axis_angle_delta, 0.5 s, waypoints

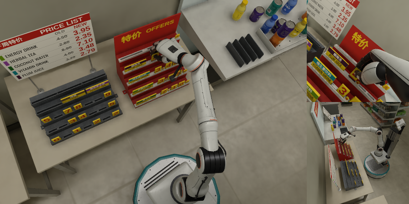R 705 -230 226, 34 2 -94, 94 9 34, 0, tips 26 75 170, 31 96 181, 4 90 181, -13 47 95, -28 47 89. Base. Camera 223 278 1353, 24 -28 -93, -58 -81 9

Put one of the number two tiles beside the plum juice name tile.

position: 0.0 0.0 -1.3; rotation: 0.96 -0.27 -0.03 0.1; thumb: 0.0 1.2 -0.6; index: 0.0 -1.1 -0.2; middle: 0.1 -0.8 -0.3; ring: -0.1 0.0 0.0; little: 0.1 0.0 0.0
base: 0.0 0.0 0.0
